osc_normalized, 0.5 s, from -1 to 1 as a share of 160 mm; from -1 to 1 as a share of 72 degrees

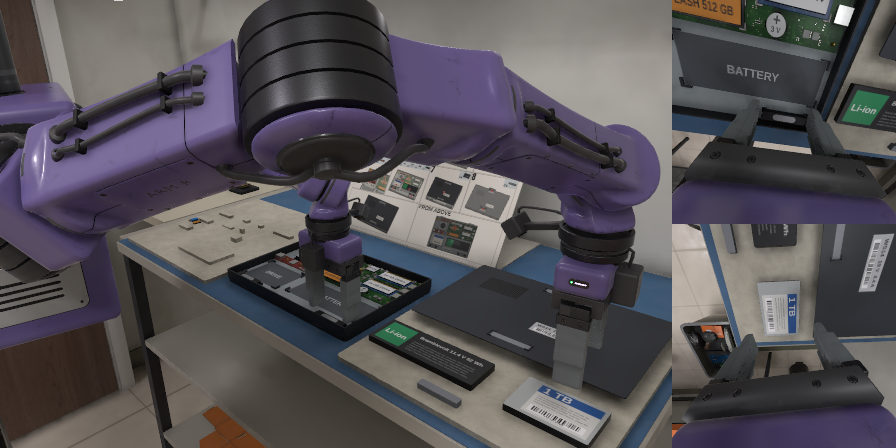R 557 -433 96, 0 0 -100, 92 40 0, 79. L 430 -88 36, 1 0 -100, 26 -97 0, 67. Base. Camera 94 -742 445, 44 83 -35, 87 -48 -4

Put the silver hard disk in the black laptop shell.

[0.002, -0.125, -0.196, 0.003, 0.002, -0.068, -0.68, -0.073, 0.580, 0.248, 0.000, 0.005, 0.000, -0.42, 0.000, 0.000, 0.000]
